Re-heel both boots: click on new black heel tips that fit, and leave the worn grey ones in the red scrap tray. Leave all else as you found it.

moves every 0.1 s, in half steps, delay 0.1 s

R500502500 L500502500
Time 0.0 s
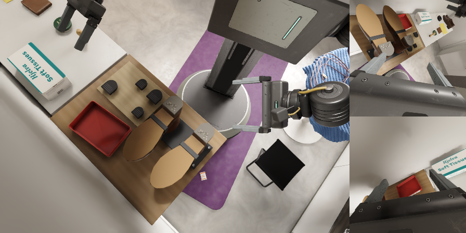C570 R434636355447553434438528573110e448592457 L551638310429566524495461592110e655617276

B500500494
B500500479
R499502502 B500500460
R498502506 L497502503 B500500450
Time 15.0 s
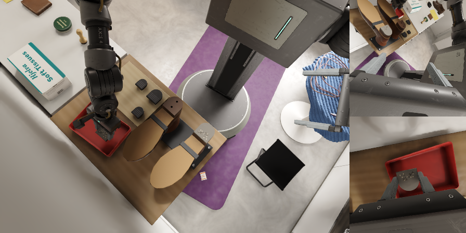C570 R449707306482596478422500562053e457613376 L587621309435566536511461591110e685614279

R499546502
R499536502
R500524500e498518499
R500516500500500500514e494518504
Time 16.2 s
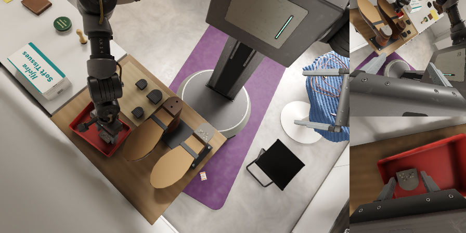C570 R449715306482596478422500562067e456620375 L587621309435566536511461591110e685613279

R500486500
R503466503
R517446516
R534440533
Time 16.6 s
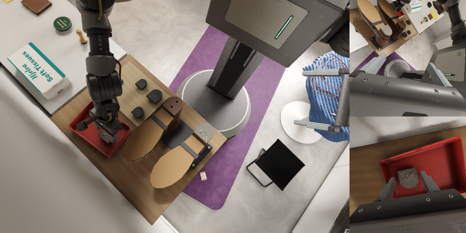C570 R450709307482596478422500562067e455616377 L587621309435566536511461591110e685613279

R557446553500502500500
R571462569500504500500
R581480577500504500500e490464530
R584492581500504500500
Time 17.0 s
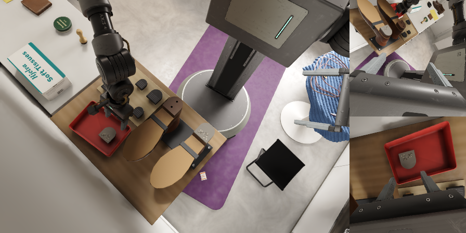C570 R463700320481596477423500564067e452608384 L587621309435566536511461591110e685613279

R585500583502506501500
R584506581
R581512577500504500500
R575516571500504500500e519486475
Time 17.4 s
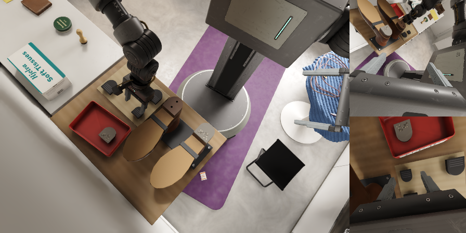C570 R478700334480595478425500566067e452607385 L587621309435566536511461591110e685613279

R565518563
R555516552
R543516543
R532514532
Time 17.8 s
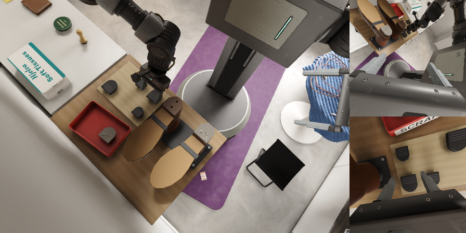C570 R491703346480595478426500567067e456606379 L587621309435566536511461591110e685613279

R520512519
R515510512
hold
R503504503
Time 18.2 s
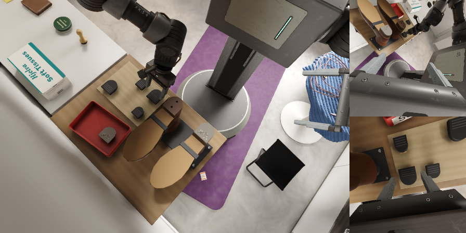C570 R495705349480595478426500567067e458608375 L587621309435566536511461591110e685613279

hold
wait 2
R501516498500502500510
R499528497
R497538497501500498500
